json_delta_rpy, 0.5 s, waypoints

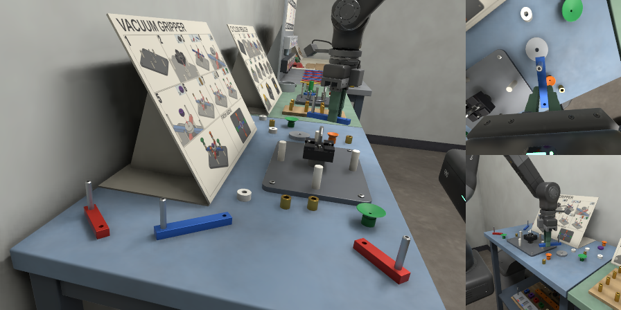R 424 -101 73, 0 0 -100, -34 -94 1, 15. Camera 426 703 257, 27 -89 -36, -95 -31 5

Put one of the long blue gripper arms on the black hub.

{"arm": {"position": {"x": 16.1, "y": 84.3, "z": 12.2}, "rotation": {"roll": 0.0, "pitch": -0.2, "yaw": -42.7}, "grip": 0.08}}
